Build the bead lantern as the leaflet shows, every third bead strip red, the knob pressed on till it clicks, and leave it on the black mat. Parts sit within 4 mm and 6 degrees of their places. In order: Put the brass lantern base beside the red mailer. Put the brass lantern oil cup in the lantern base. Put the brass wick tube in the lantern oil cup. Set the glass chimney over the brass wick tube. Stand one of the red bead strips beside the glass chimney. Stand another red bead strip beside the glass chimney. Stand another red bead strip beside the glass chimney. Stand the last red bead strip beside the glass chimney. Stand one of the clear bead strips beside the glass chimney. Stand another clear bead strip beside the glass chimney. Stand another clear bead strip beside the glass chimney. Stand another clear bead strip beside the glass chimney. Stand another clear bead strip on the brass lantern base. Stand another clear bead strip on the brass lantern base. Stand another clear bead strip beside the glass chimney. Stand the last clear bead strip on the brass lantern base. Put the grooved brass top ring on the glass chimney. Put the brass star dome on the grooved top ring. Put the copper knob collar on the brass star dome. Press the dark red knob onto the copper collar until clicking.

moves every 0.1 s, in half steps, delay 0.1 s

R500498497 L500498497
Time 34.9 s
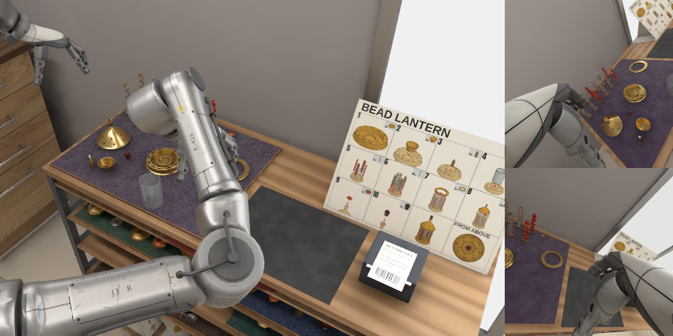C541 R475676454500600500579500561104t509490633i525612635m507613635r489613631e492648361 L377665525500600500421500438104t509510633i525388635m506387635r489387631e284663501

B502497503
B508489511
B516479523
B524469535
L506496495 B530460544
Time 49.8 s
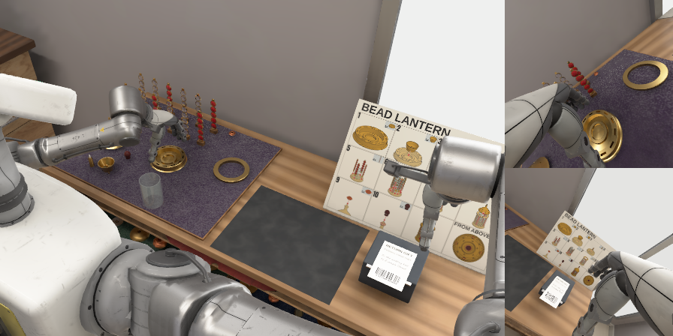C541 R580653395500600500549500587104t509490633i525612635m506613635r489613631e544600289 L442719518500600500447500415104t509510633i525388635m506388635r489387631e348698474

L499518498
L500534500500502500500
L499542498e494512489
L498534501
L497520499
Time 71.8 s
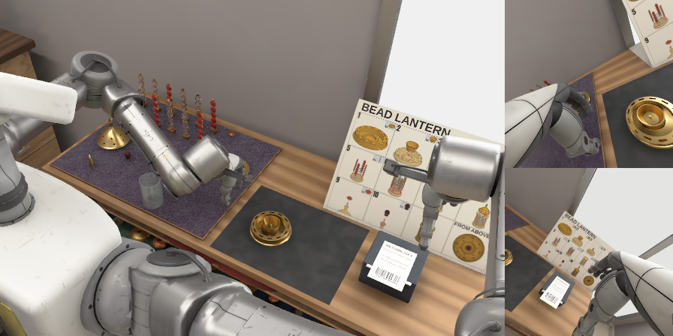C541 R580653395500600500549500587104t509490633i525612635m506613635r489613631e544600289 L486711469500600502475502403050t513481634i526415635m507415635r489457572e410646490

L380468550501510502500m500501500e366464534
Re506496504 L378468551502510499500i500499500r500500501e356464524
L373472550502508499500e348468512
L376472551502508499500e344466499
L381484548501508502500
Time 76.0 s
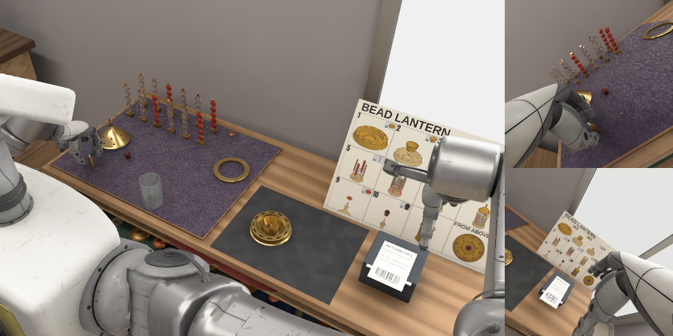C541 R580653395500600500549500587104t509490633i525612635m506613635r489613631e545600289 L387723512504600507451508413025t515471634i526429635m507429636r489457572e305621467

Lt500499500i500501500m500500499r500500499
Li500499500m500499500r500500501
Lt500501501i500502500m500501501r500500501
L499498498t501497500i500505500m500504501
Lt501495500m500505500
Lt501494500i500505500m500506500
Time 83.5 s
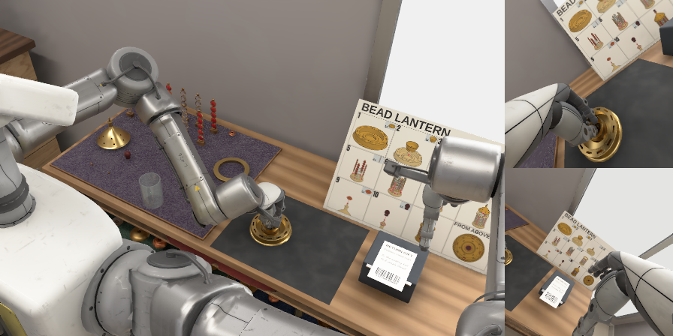C541 R580653395500600500549500587104t509490633i525612635m506613635r489613631e544601289 L515724455504599509451510414003t517459633i526442635m506439635r489454560e435635475

Lt500502500i500499500m500499500
Lt499505500i500497500m500497500
Lt498510501i500490500m500492500r500501503
Lt497516501i500485500m501487500r500502506
Lt496522501i500481499m501481500r500502508
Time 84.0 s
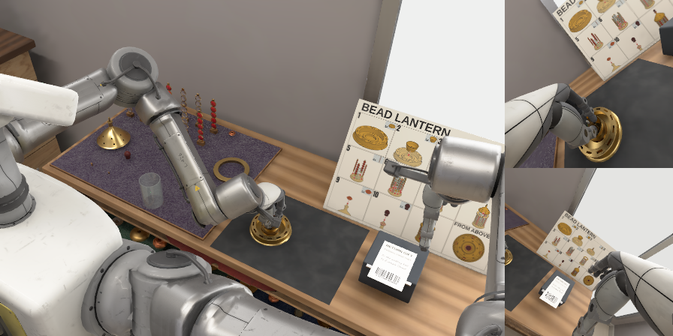C541 R580653395500600500549500587104t509490633i525612635m506613635r489613631e544601289 L515724455504599509451510414008t517460632i526437635m506435634r489454562e435635475

Lt495528501i500478500m501480500r500502507
Lt495532500i498477499m500480499r500501505
Lt496526499i499490501m500488500
Lt499507500i500496501m500495501
Lt500500501i501497501m500497501
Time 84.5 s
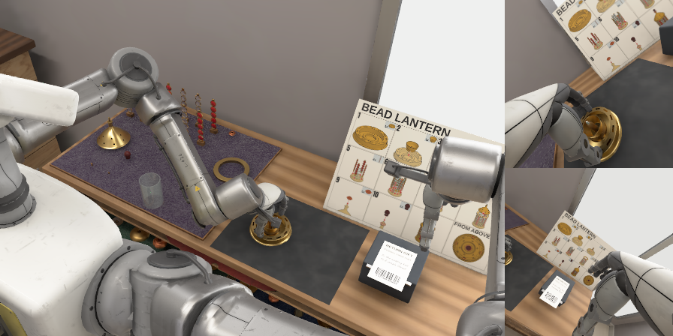C541 R580653395500600500549500587104t509490633i525612635m506613635r489613631e545601289 L515724455504600509451510414071t511496633i525409634m507409634r489457571e435635475

Lt500498501i501495501m500496501
L498494501
L498478501t500499500
L494458500t500499500e495466504
L468446506500506500500
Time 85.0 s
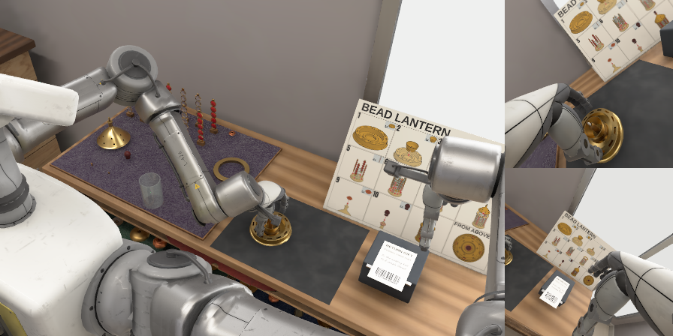C541 R580653395500600500549500587104t509490633i525612635m506613635r489613631e544601289 L515721455504599509451510414073t511494634i526405636m507405635r489457571e435634475

L437444514498512501500
L406456527496518501500e411454555
L387466533494522502500e387456560
L377474534495524504500e372464559
L375472535495524504500e366466548
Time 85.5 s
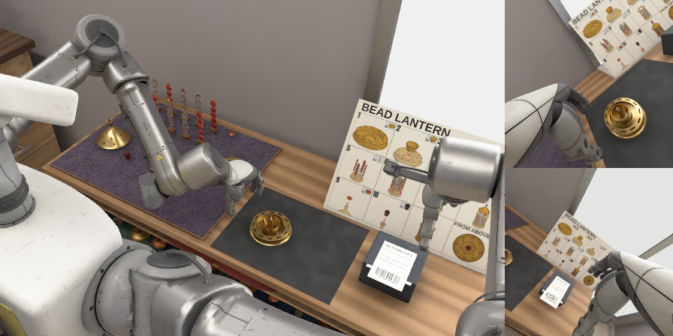C541 R580653395500600500549500587104t509490633i525612635m506613635r489613631e544601289 L495710461504600507439508421073t511494634i526405636m507405635r489457571e418622485

L376476532495522504500e358468541
L375474535495522504500e347468529
L375478535496524506500e341472517
L375480535496524506500e337472503
L376486532495524504500e334478489
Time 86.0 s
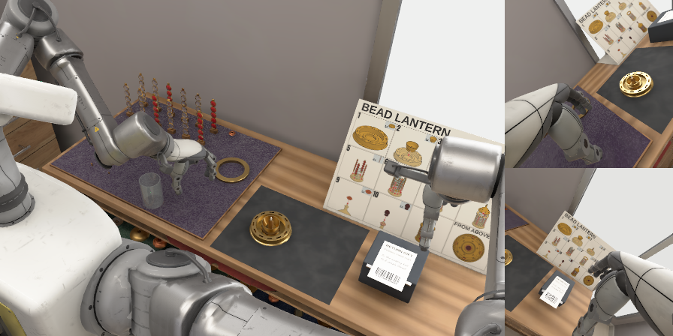C541 R580653395500600500549500587104t509490633i525612635m506613635r489613631e544600289 L464704469503600503424504435073t511494634i526405636m507405635r489457571e380615495

L382492531495522504500e352468473
L403500526497518503500e393460468
L428502519497514503500e429462471
L452502514499510503500e455476479
L469504508499506503500
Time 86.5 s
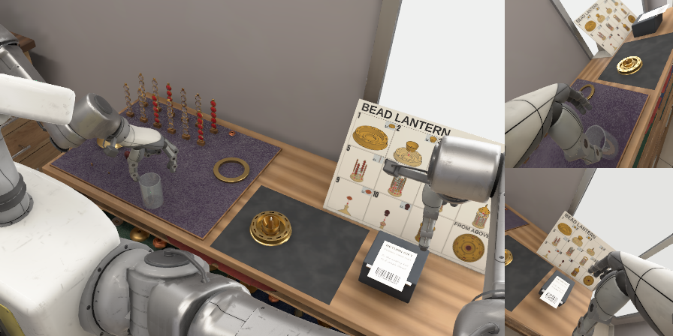C541 R580653394500600500549500587104t509490633i525612635m506613635r489613631e544600289 L440703476501600500414501448073t511494634i526405636m507405635r489457571e348607489

L484502503
hold
hold
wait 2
L496512501
L495526504
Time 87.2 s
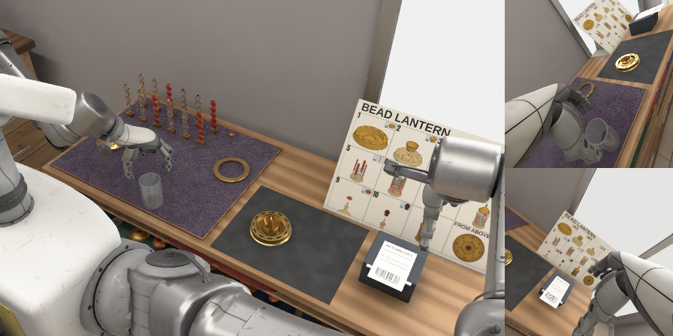C541 R580653395500600500549500587104t509490633i525612635m506613635r489613631e545600289 L438704476500600500414500450073t511494634i526405636m507405635r489457571e344606487

L495538504
L494540502
L496534499
L497524497
L497512499
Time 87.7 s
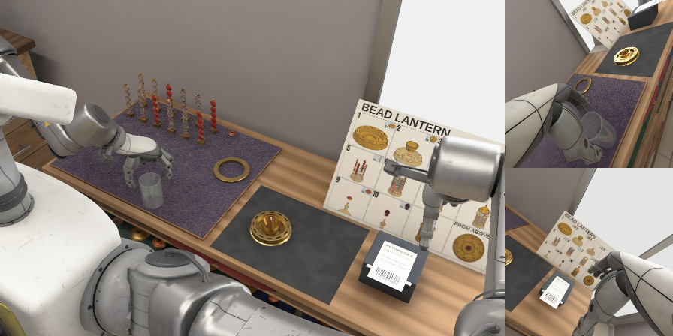C541 R580653395500600500549500587104t509490633i525612635m506613635r489613631e545600289 L437712477500600500414500450073t511494634i526405636m507405635r489457571e345613490

hold
hold
hold
Lt501496500i500502500m500504500
Lt501494500i500503500m500505500
Li500503500m500505500
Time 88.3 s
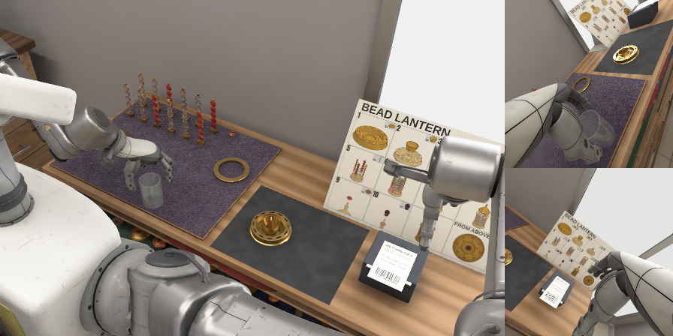C541 R580653395500600500549500587104t509490633i525612635m506613635r489613631e545600289 L437714477500600500414500450070t512492634i526406636m507407635r489457571e345615491

Lt501495501i500503500m500505500
Lt501495501i500504500m500505500
Lt501496500m500505500
Lt501497500i500504500m500505500
Lt501497500i500505500m500505500
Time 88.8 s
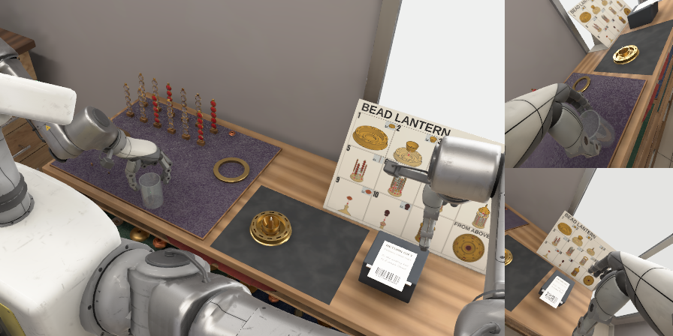C541 R580653395500600500549500587104t509490633i525612635m506613635r489613631e545600289 L437714477500600500414500450055t513484634i526411636m507415635r489457571e345615490

Lt501496500m500502500
Lt500501500i500505500m500500499
Li500505500
Lt500499500i500501500m500501500
Lt501493499i500501499m500503500
Lt501488498i499503499m500505499r500500497
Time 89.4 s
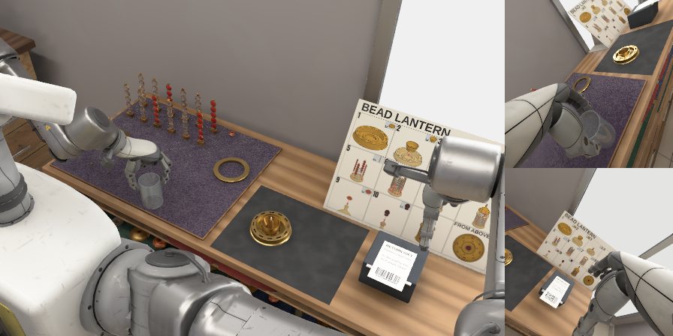C541 R580653395500600500549500587104t509490633i525612635m506613635r489613631e545600289 L437714477500600500414500450052t513485634i526417636m507416635r489457571e345615490

Lt501487498i499505499m500506499
Lt501489499r500500497
L497496499t501489499i499507500m500507499r500500497
L497490499t501489499r500500497
L501480497t501488498r500500497
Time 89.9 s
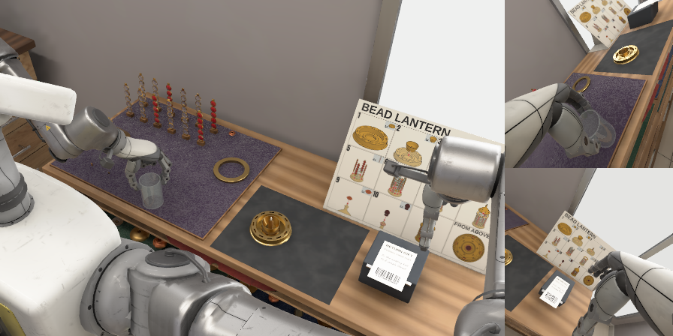C541 R580653395500600500549500587104t509490633i525612635m506613635r489613631e545600289 L437714477500600500414500450050t513482634i526416635m507417635r489457567e345615490

L509468495t501488499i500505499r500499497e513468496
L534466489t501488499r500499497
L573472480t501488499r500499497
L604478472t501488498r500499498e626480518
L620480467t501488498e641478512
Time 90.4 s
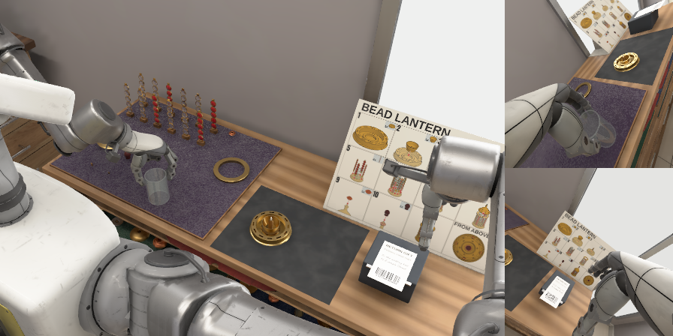C541 R579653394500600500549500587104t509490633i525612635m506613635r489613631e545600289 L444707475500600500414500450049t513483634i526417635m507417635r489456562e353609491

L623480464t501488498r500498499e645478499
L620480462t501488498e637480488
L621478464t501488498e630482480
L619478465t501488498e623484472
L619478465t501488498e617486466
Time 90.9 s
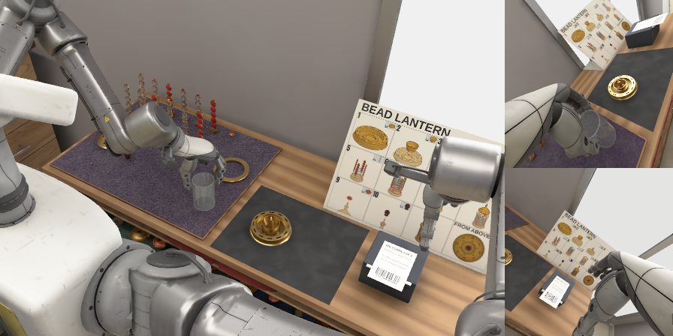C541 R580653395500600500549500587104t509490633i525612635m506613635r489613631e544600289 L476703467499600499414499450049t513482634i526417635m507417635r489453560e388603490

L622478466t501488499e615490458
L622480466t501488499e609496454
L619486465t501488499e605500449
L594502473t501488498e585514457
L556526484t501488498
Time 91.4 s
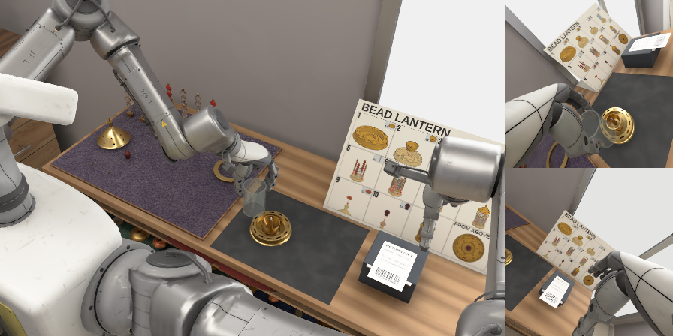C541 R580653395500600500549500587104t509490633i525612635m506613635r489613631e544600289 L507699458499600499414499450049t513482634i526417635m507417635r489453560e417600479

L522540495t501488498
L503534501t501488498i499506499
L496520501t501488499
Lt501488499
Lt501488498
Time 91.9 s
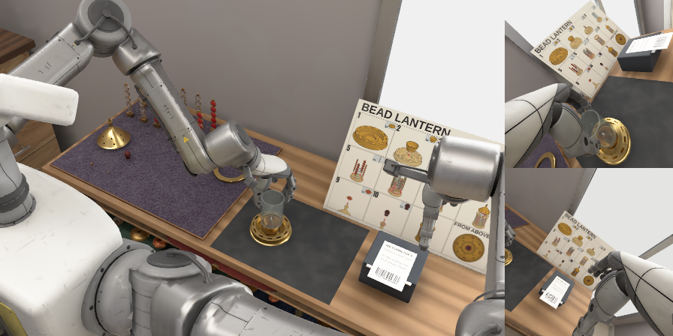C541 R580653395500600500549500587104t509490633i525612635m506613635r489613631e544600289 L515707456500600500414499450049t513482634i526417635m507417635r489453560e425608477

Lt501488498
L498498501t501488498
Lt501488498
Lt501488499
Lt501488499
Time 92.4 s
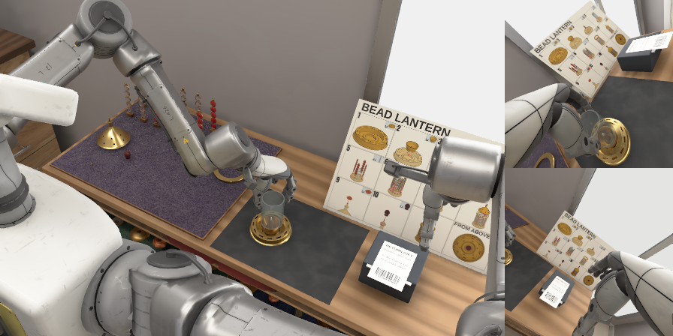C541 R580653395500600500549500587104t509490633i525612635m506613635r489613631e544600289 L515707456500600500414500450049t513483634i526417635m507417635r489453560e425608477

Lt501488499
L496498499503500501500t501488498
L496502501508500499500t501488498
L496508501508500499500t501488498
L496516501506500500500t501488499
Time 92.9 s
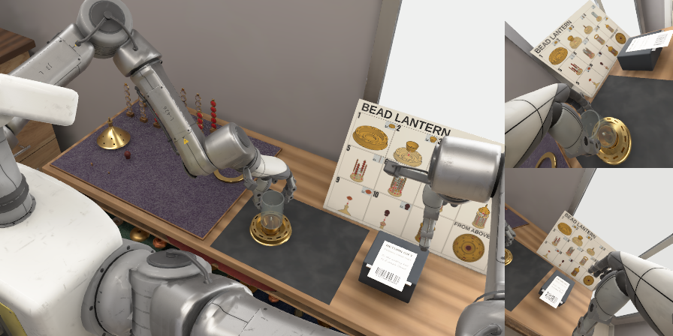C541 R580653395500600500549500587104t509490633i525612635m506613635r489613631e544600289 L515707456500600502414501450049t513483634i526417635m507417635r489453560e426608477

L496520501t501488499
L497522499t501488499
L497522499t501488499i499505500e510518499
L496522499t501488498
L496516499t501488498m500506498
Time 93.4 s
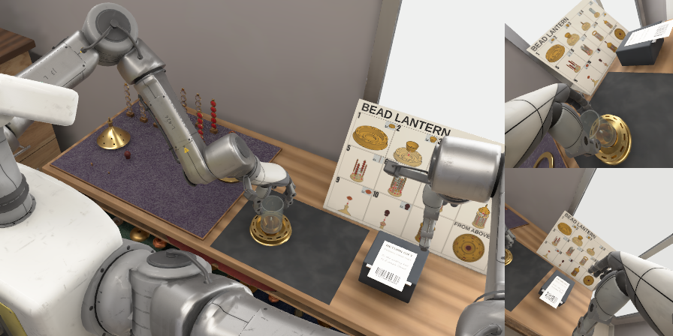C541 R580653395500600500549500587104t509490633i525612635m506613635r489613631e544600289 L515712456499600505414502450049t513483634i526417635m507417635r489453560e428612477

L497508499t501488498
Lt501488499
Lt501488499
Lt501488499
Lt500494499i500503499m500503499
Lt500500499i500500501m500501500
Lt500501500i500499500m500499500
hold
Lt500501500i500499499m500499500
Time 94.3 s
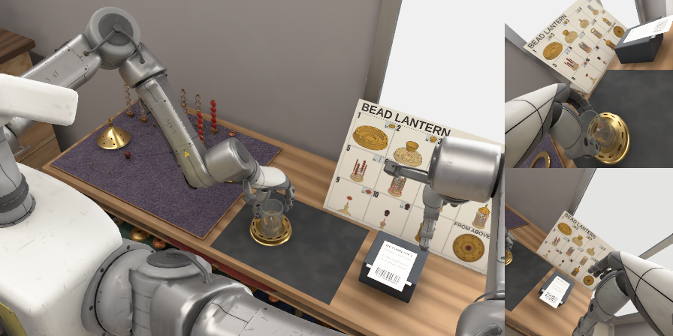C541 R580653395500600500549500587104t509490633i525612635m506613635r489613631e544600289 L515715456499600505414502450053t513484634i526416636m507416635r489453560e428614477

Li500498500m500498500
Lt499504500i500495500m500495500
Lt499506500i500493500m500493500r500502505
Lt499504500r500503507
Lr500503507
Lr500501506
hold
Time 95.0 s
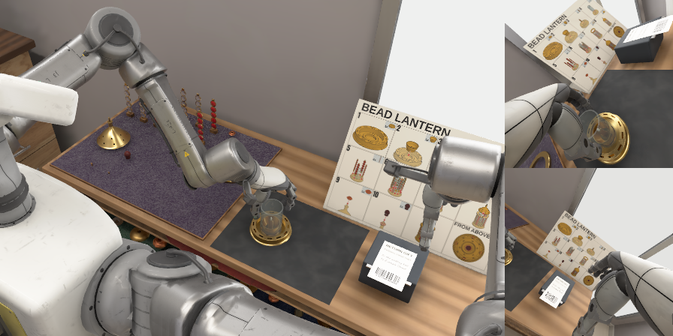C541 R580653395500600500549500587104t509490633i525612635m506613635r489613631e544600289 L515715456500600505414502450065t512490634i526408636m507409635r489456567e428614477

L497488499
L497470499r500500501
L497454499r500500501
L496450499e494456489
L496460499
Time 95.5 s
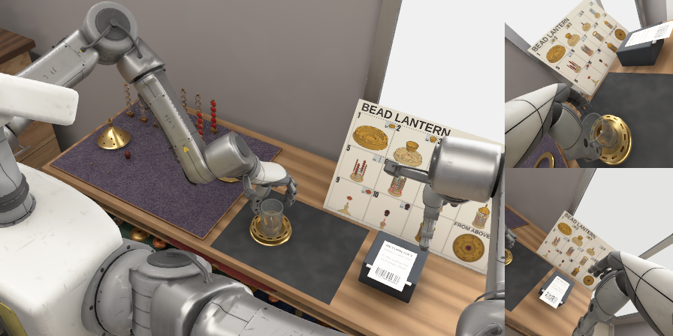C541 R580653395500600500549500587104t509490633i525612635m506613635r489613631e544600289 L515710456500600505414502450065t512490634i526408636m507408635r489457571e427611477

L498478501
hold
hold
hold
Lt500501500i499499500m499501500
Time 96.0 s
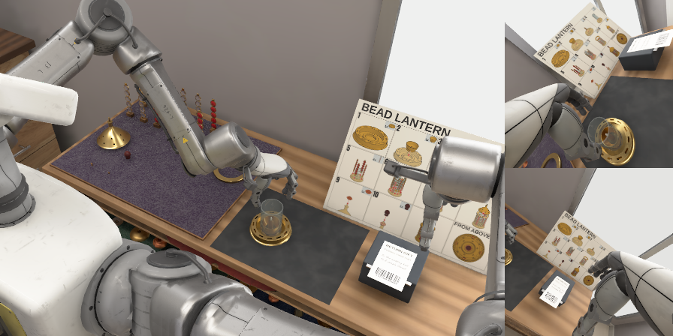C541 R580653395500600500549500587104t509490633i525612635m506613635r489613631e545600289 L515705456500600505414502450065t512490634i526408636m507408635r489457571e426606476

Lt499505501i497494501m499511497
Lt498512501i494487501m498535477
Lt497517500i493484500m500541458
Lt498515499i494487498m501528453
Lm502510469
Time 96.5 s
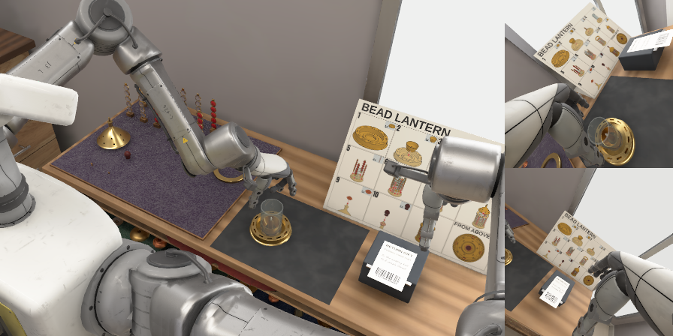C541 R580653395500600500549500587104t509490633i525612635m506613635r489613631e544600289 L515705456500600505414502450068t510505634i519392636m506448603r489457571e426605476

Li498497499
Lm500501496
hold
Lt501497501i500501500
L487496513500498500500t501493501i500504501
L475492533500494500500t502490501i500507501
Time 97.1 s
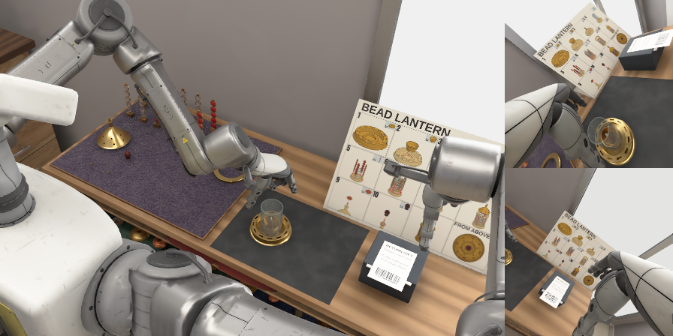C541 R580653395500600500549500587104t509490633i525612635m506613635r489613631e544600289 L515705456500600505414502450073t509510633i516388634m507453581r489457571e426606476

L458486564500488500500t502489500i500507500
L441482591498484501500t502489500i500506499e437484531
L430480607497480499500t502489500e425482533
L427478612497480499500t502489500i500505499e421482530
L426478613498480501500t502489500i500507499e420484526
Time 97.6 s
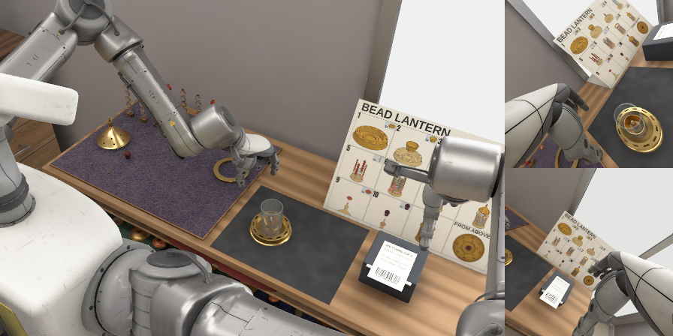C541 R580653395500600500549500587104t509490633i525612635m506613635r489613631e544600289 L504702474499600504420502441049t511493634i517402636m507453581r489457571e413603482

L426476615498480501500t502489500i500510500e425484521
L426478615498478501500t502491500i500510500e427484516
L426478615500478500500t501492500i499511500e434486511
L426478613500480500500t501493500i500511500e437488508
L426478613499480498500t501494500i500511500e443490506
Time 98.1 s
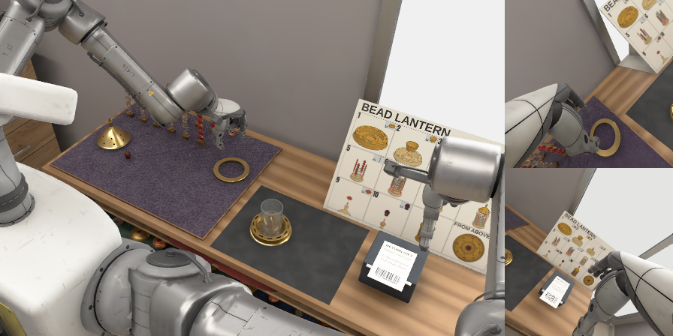C541 R580653395500600500549500587104t509490633i525612635m506613635r489613631e544600289 L486697503499600502432500427027t514478634i516415635m507453581r489457571e392599488

L426480613497480499500t501494500i500511500e449494504
L428480612498480501500t500502500i500502500e446512509
L436486599500482500500t500496499i500506499m500500498r500500499
L448498578500484500500t500501500i500502500m500500499r499500500
L464504552502490499500t501497500i500504500r500500501
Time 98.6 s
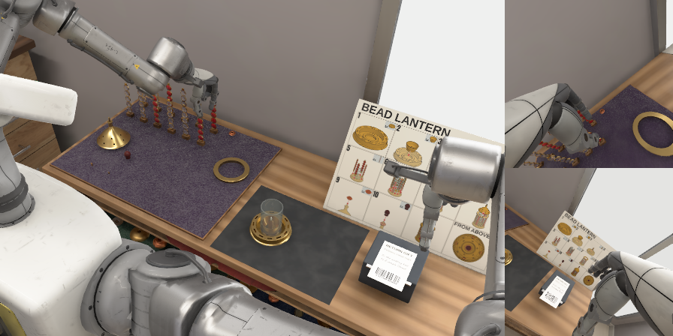C541 R580653395500600500549500587104t509490633i525612635m506613635r489613631e544600289 L468692532500600499445499416016t515472634i517427635m507453580r489457571e377599490

L478506530502494499500t500498501m500500501r500500501
L488502515i500502500
L494498506500498500500t500501500
Lt500496499i500506499m500500499r500500498
Lt500498500i499501500m500499500r500500499
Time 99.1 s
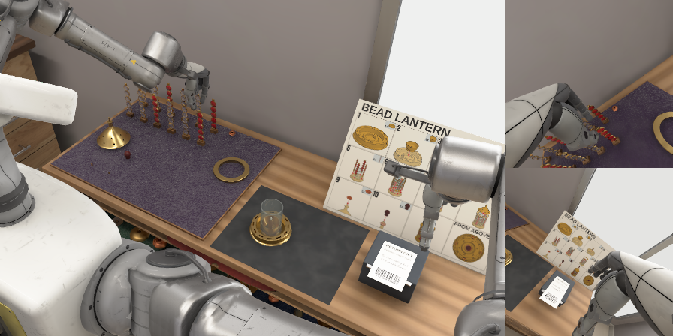C541 R580653395500600500549500587104t509490633i525612635m506613635r489613631e544600289 L463693540500600500450500413011t515469634i517431635m507453580r489457572e375601491

Lt500496499i500503499
Lt500501500i500497500m500500501r500500501
Lt500501500i500498500
Lt500501501
hold
L499508498
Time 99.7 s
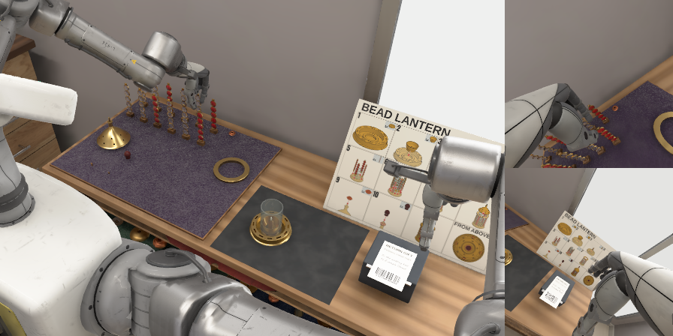C541 R580653395500600500549500587104t509490633i525612635m506613635r489613631e544600289 L463693540500600500450499413009t516468634i517432635m507453580r489457571e375601491

L502522499
L500534500
L497538499
L497536499e511526509
L497534499
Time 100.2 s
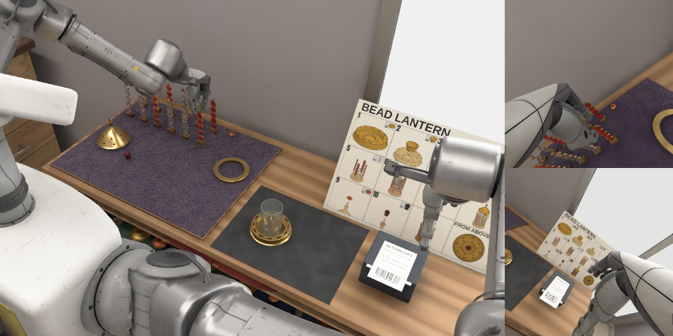C541 R580653395500600500549500587104t509490633i525612635m506613635r489613631e544600289 L464699540500600499450499413009t516467634i517432635m507453580r489457571e376605492

L497522499
L497510499
hold
L497498499
Lt500499500
Lt501495500i500502501
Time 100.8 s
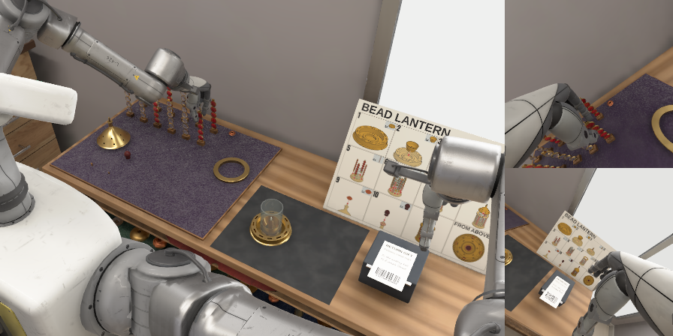C541 R580653395500600500549500587104t509490633i525612635m506613635r489613631e544600289 L464705540500600500450499413009t516467634i517432635m507453580r489457571e377609493

Lt501494500i500503501
Lt501495500i500504500
Lt501495500i501507500
Lt501496500i501506500
Lt501496500i501506500
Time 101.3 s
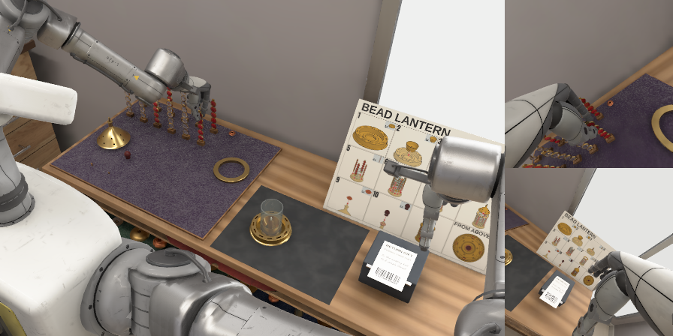C541 R580653395500600500549500587104t509490633i525612635m506613635r489613631e544600289 L464705540500600499450499413000t517460634i517437636m507453580r489457571e377609493

Lt501496500i501507499
Lt501494498i501508497m500500499r500500499
Lt502484494i503517493m500500497r500500497
L497498499t503475488i504524488m500500496
L497488499t503475488r500500497
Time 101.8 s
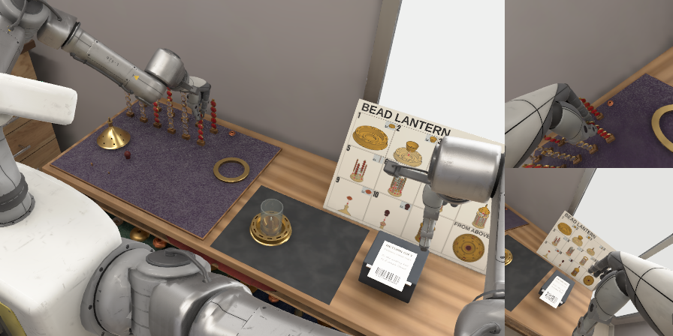C541 R580653395500600500549500587104t509490633i525612635m506613635r489613631e544600289 L464705540500600499450499413000t517458634i519441636m507453578r489457570e377609493

L497476499t503475489i504525488m500500497r500500497
L497464499t503475489m500500497r500500497
L497464499t503475490m500500497r500500497
L497472499t503475489m500500497r500499497
Lt503475489m500500497r500499497
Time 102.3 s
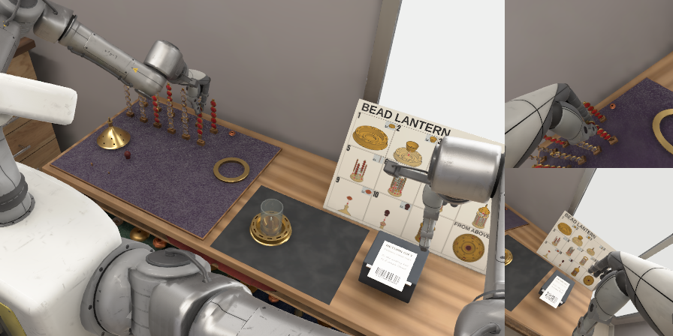C541 R580653394500600500549500587104t509490633i525612635m506613635r489613631e544600289 L464698540500600500450500413000t517458634i518442635m507453573r489456565e376605492

Lt503475489m500500497r500499497
Lt503475489m500500497
Lt503475489m500499497r500499498
Lt503475489
L502496493t503475489m500499498r500498499
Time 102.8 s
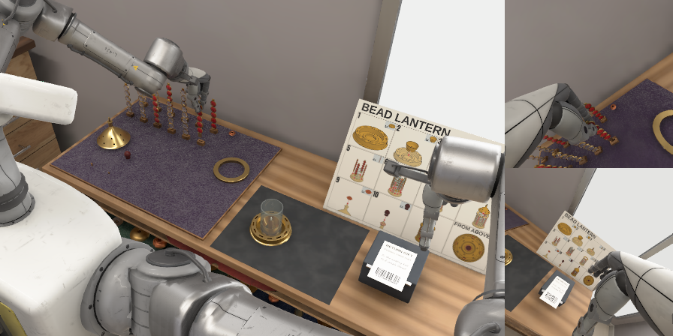C541 R580653395500600500549500587104t509490633i525612635m506613635r489613631e544600289 L464697540500600500450499413000t517458634i518442635m507452569r489455561e376604492

L514494479500504500500t503475489e514494498
L530488456502510499500t503475489e522490495
L551482431502516499500t503475489e529486493
L565474411501520497500t503475489e537484492
L574472400499522498500t503475489e545482489
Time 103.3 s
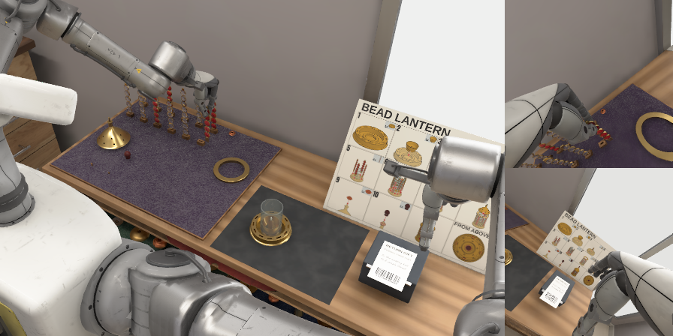C541 R580653395500600500549500587104t509490633i525612635m506613635r489613631e544601289 L472695529500600500443500418000t517458634i518442635m507451568r489453560e379602491

L576472397499522498500t503475489i505524489e553482487
L576474397499522498500t503475489e556484486
L576474397501522497500t503475489e560484482
L576474397501522497500t503475489e563484479
L576474397499522498500t503475489e566486476
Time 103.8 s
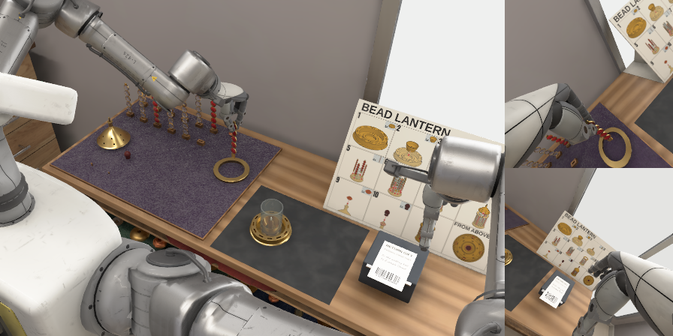C541 R580653395500600500549500587104t509490633i525612635m506613635r489613631e544600289 L492689503502600501428502430000t517458634i518442635m507451568r489453560e391597487

L578470397499522498500t503475489e567482472
L575472395499522498500t503475489e570486469
L576472397501524497500t503475489e571488466
L576474397501524497500t503475489e572490462
L576476397499522496500t503475489e573492459
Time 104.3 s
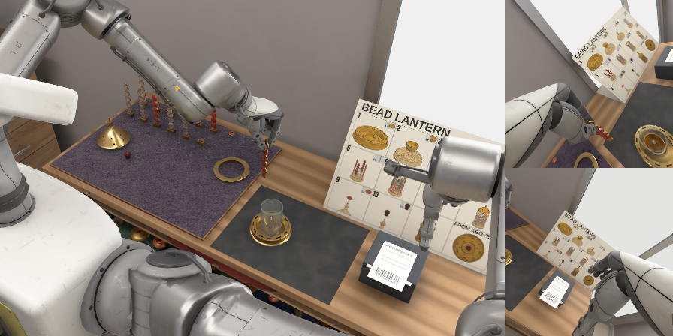C541 R580653395500600500549500587104t509490633i525612635m506613635r489613631e544600289 L513682477503600502416503446000t517458634i518442635m507451568r489453560e408592480

L568492406499520496500t503475489e568506465
L543534439499514498500t503475489e553538489
L517572473t503475489e537566511
L501582496t503475489e523572520
L496568501t503475489e514564518
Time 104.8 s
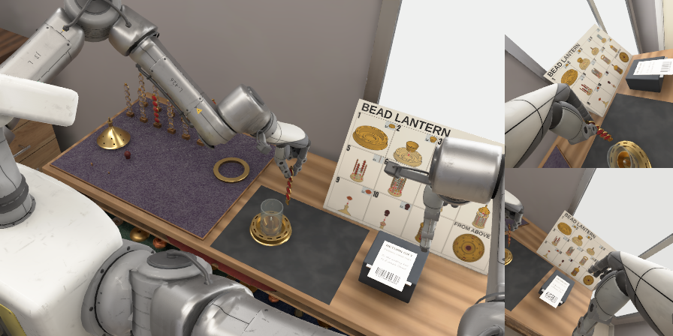C541 R580653394500600500549500587104t509490633i525612635m506613635r489613631e545600289 L525689461504600501410503457000t517458634i518442635m507451568r489453560e423597474

L496550499t503475489e511550513
L497536497t503475489e509536508
L497524497t503475489
L497514499t503475489
L496504501t502475489
